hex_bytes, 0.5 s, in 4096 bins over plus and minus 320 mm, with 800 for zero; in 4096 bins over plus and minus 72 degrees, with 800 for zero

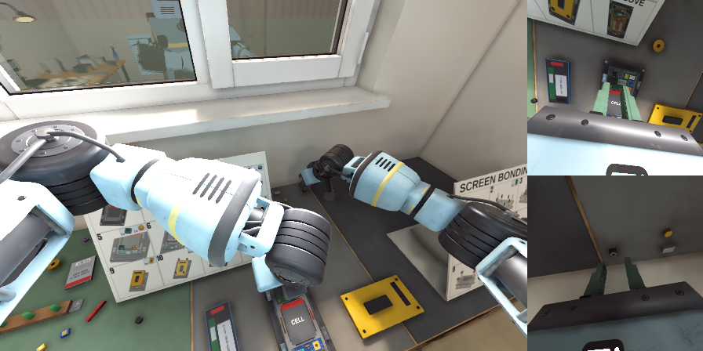R 163 495 514, -19 87 44, -92 -1 -39, 33. L 35 423 156, -5 98 19, 96 -1 29, 21. Base. Head -3 41. Camera 536, 0 66 75, 100 0 0

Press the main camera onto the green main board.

85D83B7668068127FBBD3800800800800800800CF8800800800800800
